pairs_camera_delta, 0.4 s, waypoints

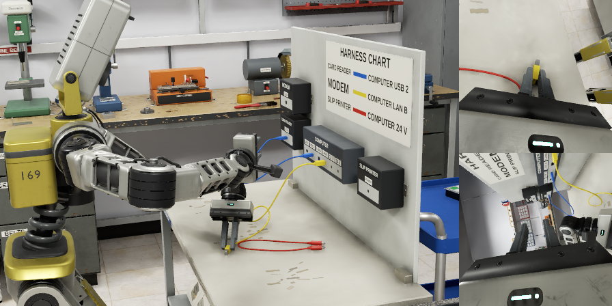R 67 -13 1724, 29 -25 92, 4 97 25, 31. L -3 245 1831, -10 92 -39, -98 -2 21, 12. Base. Camera 1514, -4 -97 -25

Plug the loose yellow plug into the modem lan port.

L: position x=+0 y=-10 z=-2 grip=-12 | base forward=+0 left=+0 turn_left=+0.0
